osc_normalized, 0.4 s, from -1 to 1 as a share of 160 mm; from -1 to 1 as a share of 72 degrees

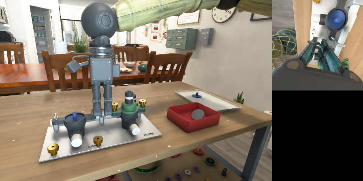R 612 275 915, 0 0 -100, 94 -35 0, 14. Camera 221 424 1105, 79 -53 -31, -55 -83 4

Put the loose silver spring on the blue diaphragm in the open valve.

[0.311, 0.336, 0.147, -0.002, 0.005, 0.093, 0.80]
